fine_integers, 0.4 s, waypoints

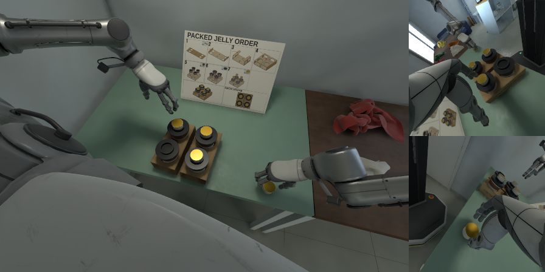R 398 -78 49, -1 0 -100, -25 97 0, 53, tips 13 16 134, 25 86 136, 7 85 135, -11 44 71. L 437 396 181, 0 0 -100, 0 100 0, 104, tips 9 10 133, 25 -108 136, 7 -113 135, -11 -44 71. Base. Head 28 57. Camera 116 35 667, 48 26 -84, 47 -88 0
39822,-7800,4859,3991,-31096,-53,5276,1295,1646,13432,2531,8550,13578,725,8535,13531,-1064,4360,7091,43746,39577,18119,-67,31390,19,10370,873,1022,13298,2540,-10827,13612,701,-11252,13540,-1105,-4362,7147,0,0,0,4936,9953

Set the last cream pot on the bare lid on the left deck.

39900,-7812,2935,4143,-31181,31,4535,1395,2146,13432,2530,7950,13578,725,8035,13531,-1063,4370,7048,43758,39570,18121,-65,31388,20,10370,891,1029,13314,2567,-11233,13464,696,-11273,13538,-1103,-4362,7157,16,26,2,4928,9949
